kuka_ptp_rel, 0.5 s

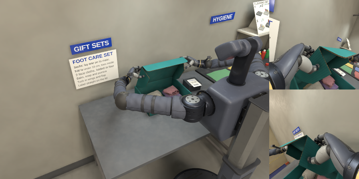R joints 90 51 -117 81 -131 -43 -80, 629 -153 1088, 0 97 -23, 88 11 46, 57, tips 15 10 125, 21 82 125, 4 82 125, -12 83 122, -27 85 109. L joints 86 51 -106 72 23 42 117, 652 177 1092, -3 -93 -37, -86 21 -46, 39, tips 15 -23 124, 21 -77 126, 4 -76 125, -13 -75 122, -27 -75 109. Torso joints 719. Base. Camera -423 731 1809, 74 -33 -58, -43 -90 -3

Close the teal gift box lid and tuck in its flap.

R: PTP_REL {A1 -5.08, A2 1.99, A3 3.37, A4 2.73, A5 1.17, A6 -2.17, A7 -10.96}
R: GRIP(54.4)
R: SET_index({index_x 0.0, index_y 1.0, index_z 0.1})
L: PTP_REL {A1 -6.18, A2 3.05, A3 5.14, A4 4.19, A5 2.35, A6 0.47, A7 -11.55}
L: GRIP(40.1)
L: SET_thumb({thumb_x -1.2, thumb_y 6.6, thumb_z 0.3})
L: SET_index({index_x 0.3, index_y -2.9, index_z -0.5})
L: SET_middle({middle_x 0.0, middle_y -1.6, middle_z 0.4})
L: SET_ring({ring_x -0.1, ring_y -1.3, ring_z -0.6})
